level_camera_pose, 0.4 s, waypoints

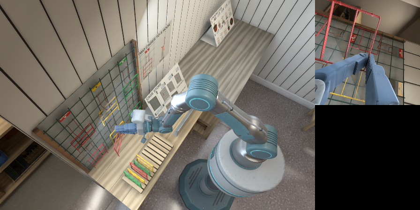R -187 981 420, -100 3 -9, -3 -100 -1, 2. Base. Camera 1467, 2 87 50, 100 -2 0
R453745355400503491497400499002 B500500500

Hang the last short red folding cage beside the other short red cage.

R430724344406500535500400500000
